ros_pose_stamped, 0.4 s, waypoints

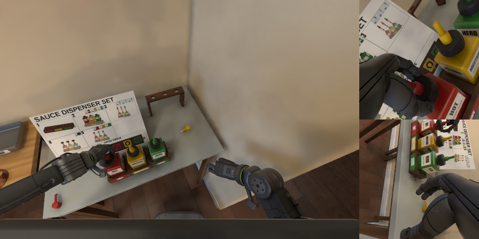R 312 -161 152, 40 -11 -91, 26 97 0, 62, tips 12 2 104, 20 77 105, 5 76 105, -8 34 55, -18 33 50. L 356 293 149, -1 1 -100, -99 10 1, 40, tips 13 -14 104, 20 -66 105, 5 -67 105, -8 -34 53, -18 -33 48. Base. Head 0 55. Camera 122 1 769, 57 0 -82, 0 -100 0
right_pose: {position: {x: 0.3116, y: -0.1608, z: 0.1518}, orientation: {x: 0.129, y: 0.968, z: -0.029, w: 0.213}}
right_gripper: {position: 0.0620}
right_thumb: {thumb_x: 0.0124, thumb_y: 0.0020, thumb_z: 0.1041}
right_index: {index_x: 0.0202, index_y: 0.0768, index_z: 0.1053}
right_middle: {middle_x: 0.0052, middle_y: 0.0763, middle_z: 0.1051}
right_ring: {ring_x: -0.0083, ring_y: 0.0339, ring_z: 0.0554}
right_little: {little_x: -0.0183, little_y: 0.0331, little_z: 0.0495}
left_pose: {position: {x: 0.3562, y: 0.2933, z: 0.1487}, orientation: {x: -0.670, y: 0.742, z: 0.005, w: 0.000}}
left_gripper: {position: 0.0400}
left_thumb: {thumb_x: 0.0131, thumb_y: -0.0140, thumb_z: 0.1044}
left_index: {index_x: 0.0198, index_y: -0.0664, index_z: 0.1052}
left_middle: {middle_x: 0.0051, middle_y: -0.0669, middle_z: 0.1047}
left_ring: {ring_x: -0.0083, ring_y: -0.0338, ring_z: 0.0533}
left_little: {little_x: -0.0178, little_y: -0.0331, little_z: 0.0481}
base: {forward: 0.0000, left: 0.0000, turn_left: 0.000}
head: {pan: 0.001, tilt: 0.960}

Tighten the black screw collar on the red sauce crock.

right_pose: {position: {x: 0.3125, y: -0.1602, z: 0.1515}, orientation: {x: 0.129, y: 0.968, z: -0.028, w: 0.213}}
right_gripper: {position: 0.0621}
right_thumb: {thumb_x: 0.0124, thumb_y: 0.0018, thumb_z: 0.1041}
right_index: {index_x: 0.0202, index_y: 0.0769, index_z: 0.1053}
right_middle: {middle_x: 0.0052, middle_y: 0.0765, middle_z: 0.1051}
right_little: {little_x: -0.0182, little_y: 0.0331, little_z: 0.0496}
left_pose: {position: {x: 0.3570, y: 0.2956, z: 0.1485}, orientation: {x: -0.353, y: 0.936, z: 0.004, w: -0.001}}
left_gripper: {position: 0.0244}
left_thumb: {thumb_x: 0.0152, thumb_y: -0.0444, thumb_z: 0.0953}
left_index: {index_x: 0.0188, index_y: -0.0494, index_z: 0.1022}
left_middle: {middle_x: 0.0051, middle_y: -0.0488, middle_z: 0.0997}
left_ring: {ring_x: -0.0082, ring_y: -0.0337, ring_z: 0.0503}
left_little: {little_x: -0.0169, little_y: -0.0341, little_z: 0.0450}
base: {forward: 0.0001, left: 0.0000, turn_left: 0.000}
